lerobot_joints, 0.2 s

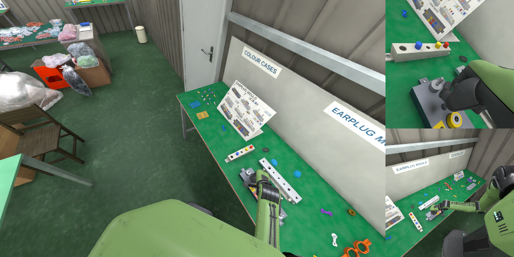R joints -12 8 103 -53 14, 420 -215 75, 2 0 -100, 99 -16 2, 0, tips 35 65 102, 20 42 64, 6 40 64, -10 38 59. Torso joints 887. Base. Camera 116 29 832, 54 23 -81, 39 -92 0
{"j1.pos": -12.2, "j2.pos": 8.4, "j3.pos": 102.7, "j4.pos": -53.2, "j5.pos": 13.6, "grip.pos": 0, "thumb_x.pos": 34.6, "thumb_y.pos": 65.5, "thumb_z.pos": 101.8, "index_x.pos": 20.5, "index_y.pos": 42.3, "index_z.pos": 63.6, "middle_x.pos": 5.5, "middle_y.pos": 39.7, "middle_z.pos": 64.3, "ring_x.pos": -9.8, "ring_y.pos": 37.6, "ring_z.pos": 58.5, "t1.pos": 886.7, "forward.pos": 0.0, "left.pos": 0.0, "turn_left.pos": 0.0}

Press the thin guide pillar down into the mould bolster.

{"j1.pos": -12.6, "j2.pos": 8.2, "j3.pos": 101.3, "j4.pos": -52.2, "j5.pos": 13.5, "grip.pos": 0, "thumb_x.pos": 34.0, "thumb_y.pos": 65.8, "thumb_z.pos": 101.6, "index_x.pos": 20.4, "index_y.pos": 42.4, "index_z.pos": 63.6, "middle_x.pos": 5.5, "middle_y.pos": 40.7, "middle_z.pos": 63.4, "ring_x.pos": -9.8, "ring_y.pos": 37.6, "ring_z.pos": 58.4, "t1.pos": 886.2, "forward.pos": -0.3, "left.pos": 0.0, "turn_left.pos": 0.0}
